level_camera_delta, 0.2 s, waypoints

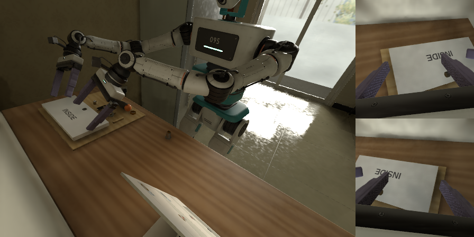R -465 359 625, -10 74 -66, -82 32 48, 122. L -306 358 493, -63 74 -23, -62 -31 72, 123. Base. Camera 438, 6 57 82, 99 -11 0

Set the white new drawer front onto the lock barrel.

R494504505500500500498 L507505494500500500495 B500500500
